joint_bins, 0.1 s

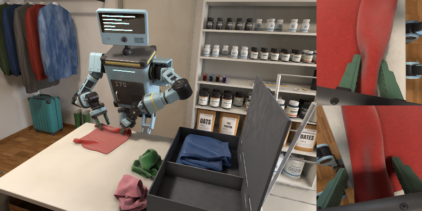R joints 36 33 -43 133 45 -87 162, 322 -74 826, 10 48 -87, 98 -18 2, 72. L joints 109 42 -121 121 81 -36 159, 349 85 822, -8 -48 -87, -99 16 0, 28. Torso joints 444. Base. Camera 1453 667 1467, -90 -28 -35, -31 95 4

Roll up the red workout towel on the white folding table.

126 128 129 129 127 127 127 159 128 128 128 128 128 128 128 58 128 128 128 128
